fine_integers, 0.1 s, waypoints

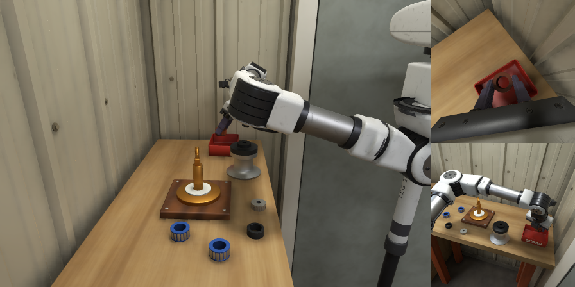R 626 -444 926, 44 -24 -86, -47 -88 0, 39. Camera 679 551 1249, -3 -93 -35, -100 3 -1
62637,-44381,92607,28284,-7113,7646,3862

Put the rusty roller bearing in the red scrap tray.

62591,-44355,92229,28267,-7144,7629,54
